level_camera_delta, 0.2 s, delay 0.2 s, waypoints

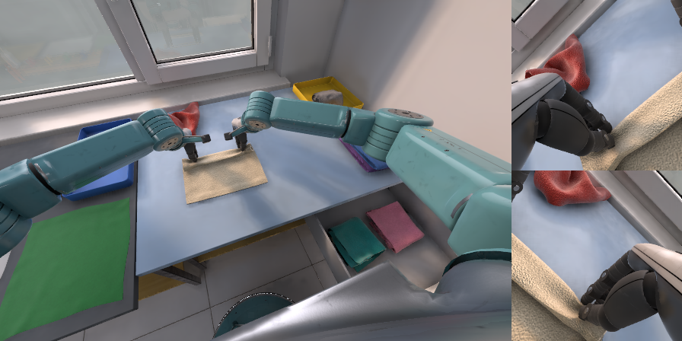R -50 471 444, -3 100 -6, -40 5 92, 0, tips 16 35 125, 22 49 125, 4 49 125. L -205 469 393, 7 100 -4, 29 -6 -96, 0, tips 16 -36 126, 22 -51 126, 4 -51 125. Base. Head -20 54. Camera 1203, 0 81 58, 100 0 0

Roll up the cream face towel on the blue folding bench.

R498490506523500510500t501516495i498490496m500495498 L500492502527500508500t501481494i498511496m501505498 B500500500 E503498
